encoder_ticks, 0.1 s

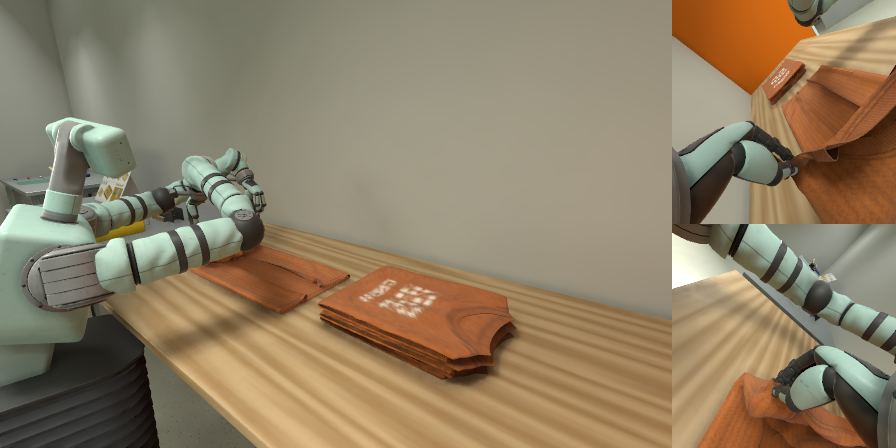R joints 109 28 -50 100 118 -93 37, 437 127 148, 0 -3 -100, 5 100 -3, 0, tips 14 39 102, 18 48 105, 5 47 105. L joints 96 56 -39 71 135 -102 -4, 655 173 150, 2 -5 -100, -29 95 -5, 0, tips 15 -35 104, 18 -47 107, 3 -38 102. Torso joints 92. Base. Camera 161 -967 437, 57 78 -27, 80 -60 -4
3292,2369,1475,3186,3388,989,2466,0,14,39,102,18,48,105,5,47,105,3139,2690,1605,2855,3583,886,2002,0,15,-35,104,18,-47,107,3,-38,102,92,0,0,2048

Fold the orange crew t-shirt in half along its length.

3293,2367,1474,3184,3387,989,2466,0,19,70,80,16,21,90,4,35,98,3138,2691,1606,2855,3584,885,2001,0,20,-75,77,14,-15,88,5,-31,98,92,10,-54,2048
